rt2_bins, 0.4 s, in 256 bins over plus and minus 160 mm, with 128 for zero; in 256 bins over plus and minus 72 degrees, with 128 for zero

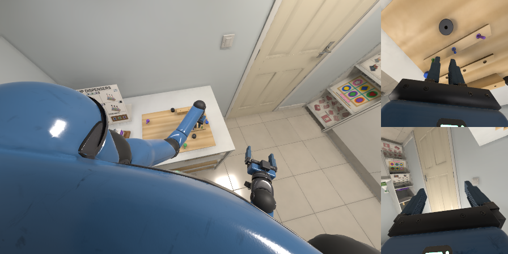R 392 -203 314, 94 3 -34, -4 100 0, 94. L 549 169 75, 0 0 -100, 8 100 0, 24. Base. Camera 90 26 908, 44 19 -88, 40 -92 0

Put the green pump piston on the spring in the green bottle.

0 128 128 128 128 128 128 0 140 106 124 128 128 121 191 128 128 128
